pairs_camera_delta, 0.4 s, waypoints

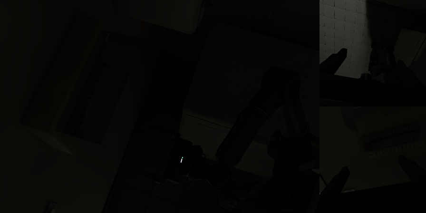R -45 111 895, -94 -32 8, 33 -89 33, 110. L -6 362 822, 0 34 94, 32 -89 32, 110. Camera 2331, 0 -34 -94

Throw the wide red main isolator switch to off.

done
